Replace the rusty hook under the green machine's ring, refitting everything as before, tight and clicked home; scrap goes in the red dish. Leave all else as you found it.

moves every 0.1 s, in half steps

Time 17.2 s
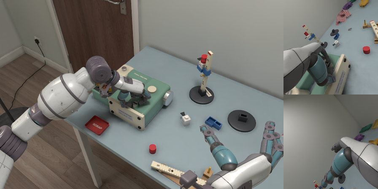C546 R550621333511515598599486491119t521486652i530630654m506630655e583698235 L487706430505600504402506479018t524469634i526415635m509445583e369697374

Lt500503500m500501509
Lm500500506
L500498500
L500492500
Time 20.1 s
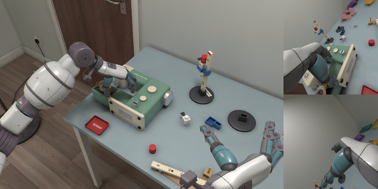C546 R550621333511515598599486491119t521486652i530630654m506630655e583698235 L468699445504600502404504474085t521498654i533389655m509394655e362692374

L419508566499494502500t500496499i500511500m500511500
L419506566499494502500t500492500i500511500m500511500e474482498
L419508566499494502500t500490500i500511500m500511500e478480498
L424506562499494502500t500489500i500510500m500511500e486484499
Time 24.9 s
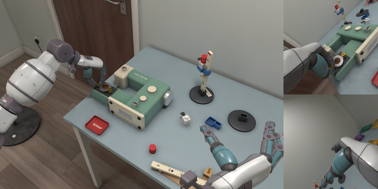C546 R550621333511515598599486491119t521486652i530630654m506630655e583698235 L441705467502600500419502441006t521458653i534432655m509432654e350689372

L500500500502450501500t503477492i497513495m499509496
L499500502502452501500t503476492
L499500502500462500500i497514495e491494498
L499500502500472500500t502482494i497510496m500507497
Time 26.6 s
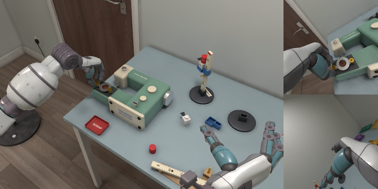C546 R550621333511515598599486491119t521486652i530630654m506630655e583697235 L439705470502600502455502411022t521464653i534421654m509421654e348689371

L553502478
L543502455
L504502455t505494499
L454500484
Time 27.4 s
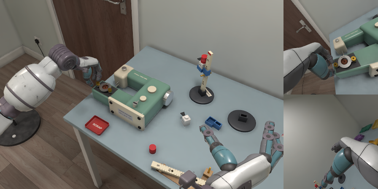C546 R550621333511515598599486491119t521486652i530630654m506630655e583698235 L437705470502600502458502409021t522463653i534420655m509421654e347689370

L570500481i500501500e539506512
L546498457e506508499
L503498454
L451500485
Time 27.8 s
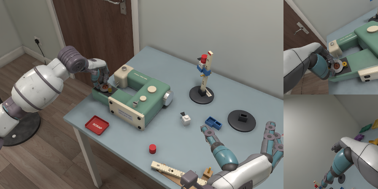C546 R551621333511515598599486491119t521486652i530630654m506630655e583698235 L445705464501600502458502409022t522463653i534421655m509421654e348690371

L432500519
L453502542
L497502543
L546502516
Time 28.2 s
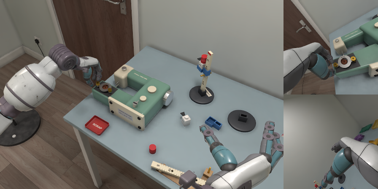C546 R550621333511515598599486491119t521486652i530630654m506630655e583698235 L437705470502600502458502409022t522463653i534421655m509421654e347689370

L569502483
L544498456e504504501
L502498456e469500488
L453498486e449490484
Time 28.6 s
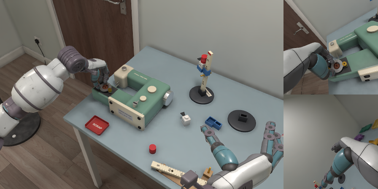C546 R551621333511515598599486491119t521486652i530630654m506630655e583698235 L445705465501600502458502409023t521464653i534420655m509421654e348690371

L432500519m500501500
L453502542
L497504543
L546502516i499504499
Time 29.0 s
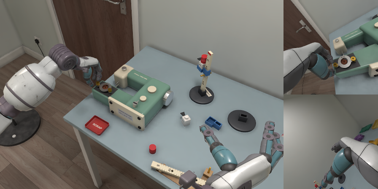C546 R550621333511515598599486491119t521486652i530630654m506630655e583698235 L437705470502600501458502409022t522463653i534421655m509421654e347689370

L569500483i500501500
L544498456
L502498456
L453500486
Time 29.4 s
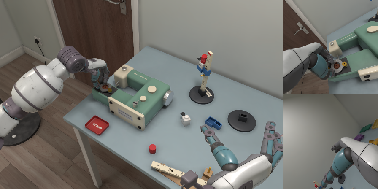C546 R551621333511515598599486491119t521486652i530630654m506630655e583698235 L445705464501600502458502409022t522463653i534421655m509420655e349690371

L432500519
L453502542
L496500545i498504499
L546502516e543498516
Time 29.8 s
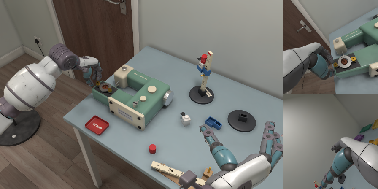C546 R550621333511515598599486491119t521486652i530630654m506630655e583698235 L436705469502600502458502409022t522463653i534420655m509421654e347689370

L569502480e536502513
L544498456t501500500
L502500456t504494499
L451498488t501498500
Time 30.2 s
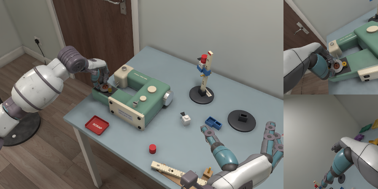C546 R551621333511515598599486491119t521486652i530630654m506630655e583698235 L445705465501600502458502409023t521464653i533421655m509421654e348690371

L432498519
L453502542
L496502545
L546502516
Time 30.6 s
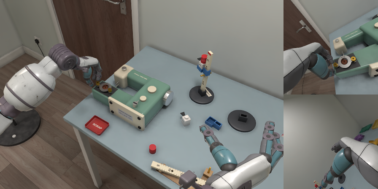C546 R550621333511515598599486491119t521486652i530630654m506630655e583698235 L437705470502600502458502409021t522463653i533421655m509421654e347689370

L568500481e537502514
L544498456t501500500
L502498456t504495499
L453500486
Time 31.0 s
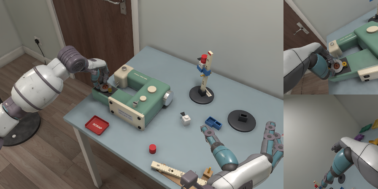C546 R551621333511515598599486491119t521486652i530630654m506630655e583698235 L445705464501600502458502409022t521464653i533421655m509420655e348690371

L431500520t500499500
L453502544m499507498
L496502545
L546502516i500503499
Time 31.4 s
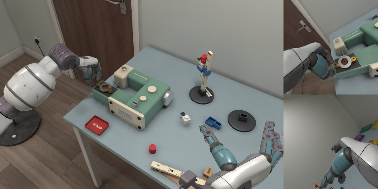C546 R550621333511515598599486491119t521486652i530630654m506630655e583698235 L437705470502600501458502409021t522463653i533421655m509421654e347689370

L569500480
L546498454m500499500e503502500
L504498455t505495499
L453500486t501498499
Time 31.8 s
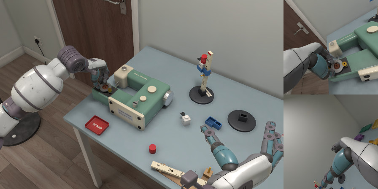C546 R551621333511515598599486491119t521486652i530630654m506630655e583697235 L445704464501600502458502409022t521463653i534421654m509420655e348690371

L431500520m500501500
L451502543m499507498
L497502543
L547502514
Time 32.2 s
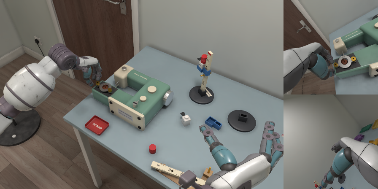C546 R550621333511515598599486491119t521486652i530630654m506630655e583698235 L436704469502600502458502409021t522462653i534420655m509421654e347689370

L568500484
L537498478
L495500491t503495500
L473500499
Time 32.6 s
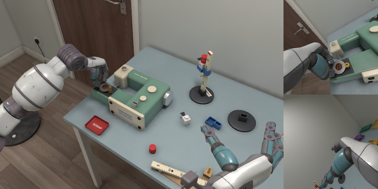C546 R551621333511515598599486491119t521486652i530630654m506630655e583697235 L444704467501600502458502409021t521463653i534421654m509421654e351690371

L480500500
L490500500
Lt500501500
Lt500501500
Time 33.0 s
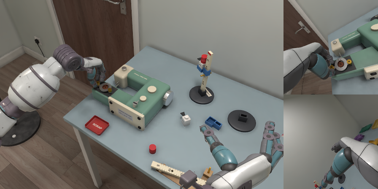C546 R550621333511515598599486491119t521486652i530630654m506630655e583698235 L441705467501600502458502409020t521462653i534421654m509421654e348690371

hold
hold
L500500500500514500500e493492499
L500500500500526500500
L499500502500532500500
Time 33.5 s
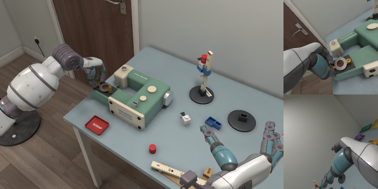C546 R551621333511515598599486491119t521486652i530630654m506630655e583698235 L441705467501600502452502412021t521463653i534421654m509421654e347689371

L500500500501532498500
L500500500501522498500
L500500500500508500500
hold
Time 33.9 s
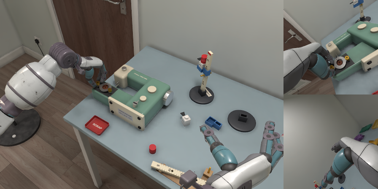C546 R550621333511515598599486491119t521486652i530630654m506630655e583698235 L441705467502600502437503422021t521463653i534421654m509421654e347689371

Lt500498500i500501500m500501500
Lt500495500i500504500m500504500
Lt500495500
Lt500495500i500504500m500504500
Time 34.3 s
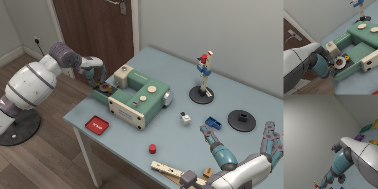C546 R550621333511515598599486491119t521486652i530630654m506630655e583698235 L441705467501600502437502422016t521461653i534424654m509424654e347689371

Lt500500499i500504500m500504500
Lt500501499i500504500m500504500
Li500505500m500504500
Li500505500m500504500
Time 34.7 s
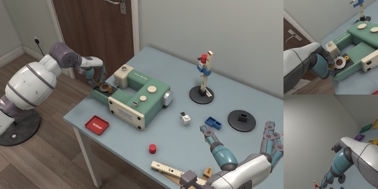C546 R550621333511515598599486491119t521486652i530630654m506630655e583698235 L441705467502600502437502422012t521461653i534428655m509429654e347689371

Li499500500m500504500
Li499501500m501500500
Lt501491498i499505498m500503498
Lt502484496i499509497m499506497
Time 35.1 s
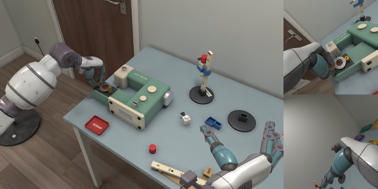C546 R550621333511515598599486491119t521486652i530630654m506630655e583698235 L441705467502600502437502422010t521460653i534430655m509431654e348689371

Lt501483495i498509496m499507496
Li498509497m499507497
Lm500507497
hold
Li498509497
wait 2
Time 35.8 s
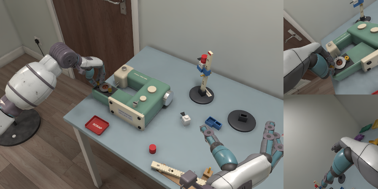C546 R550621333511515598599486491119t521486652i530630654m506630655e583698235 L441705467502600502437502422006t521458652i534431655m509432654e347689371

L499500502500486500500
L499500502500472500500
L500500500500460500500
L500500500500452500500
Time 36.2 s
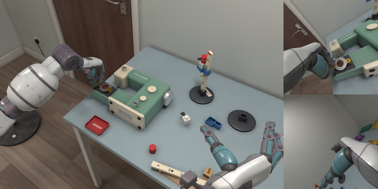C546 R550621333511515598599486491119t521486652i530630654m506630655e583698235 L441705467502600502452502413006t520458652i534432655m509432654e348689371

L500500500500450500500t503485496
L500498500500452503500t505485496
L499498502500460503500
L497496500500472503500t507482495i498509497m499509496
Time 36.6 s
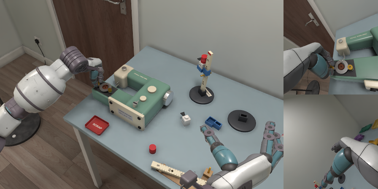C546 R551621333511515598599486491119t521486652i530630654m506630655e583697235 L441705467501600502485502401006t518459653i534433654m509431654e351690372

L497494500500484500500t508479493i498509496m499510495e506492505
L497494500500494500500t508477492i497510495m499511494
L497494500
Lt508477492i497512496m499512495
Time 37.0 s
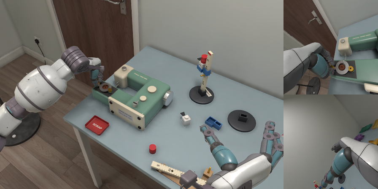C546 R550621333511515598599486491119t521486652i530630654m506630655e583698235 L441704467501600502490502401004t520457652i534431654m509434653e352689372

Lt506480494m499508497
L502500501t504483495m500501501
L500504500t500494498i498507497m500499500
Lt500492498
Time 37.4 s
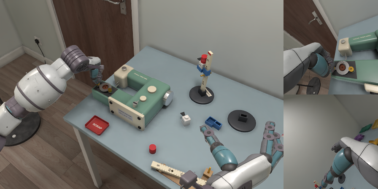C546 R550621333511515598599486491119t521486652i530630654m506630655e583698235 L441703467501600502490502401000t523449650i533436654m508439651e352689372

L500504500500500500500t500491497i498506498m500501499
Lm500502499
L500500500t501490496i498507497
hold
hold
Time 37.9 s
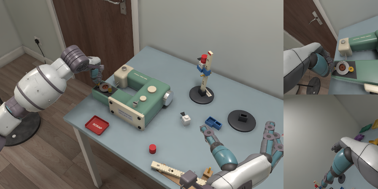C546 R550621333511515598599486491119t521486652i530630654m506630655e583698235 L441703467501600502490503400000t523448650i533436654m508439651e352689372

hold
Lt500491496i499507497
Lt500494497i500504498m500499500
Lt499504500i501496500m500492502
